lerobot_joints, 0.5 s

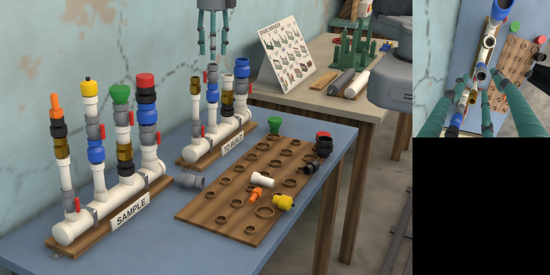R joints 44 -54 65 29 -147 -105 73, 675 -20 1106, 0 -1 -100, -50 -86 0, 61. Torso joints 912. Base. Camera -55 1245 1504, 46 -78 -43, -86 -51 0
{"j1.pos": 43.7, "j2.pos": -53.8, "j3.pos": 64.7, "j4.pos": 28.7, "j5.pos": -147.3, "j6.pos": -104.9, "j7.pos": 73.4, "grip.pos": 47, "t1.pos": 911.9, "forward.pos": 0.0, "left.pos": 0.0, "turn_left.pos": 0.0}

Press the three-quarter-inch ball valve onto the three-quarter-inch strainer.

{"j1.pos": 48.0, "j2.pos": -58.9, "j3.pos": 72.5, "j4.pos": 24.7, "j5.pos": -149.7, "j6.pos": -99.6, "j7.pos": 71.8, "grip.pos": 47, "t1.pos": 915.0, "forward.pos": 0.0, "left.pos": 0.1, "turn_left.pos": 0.0}
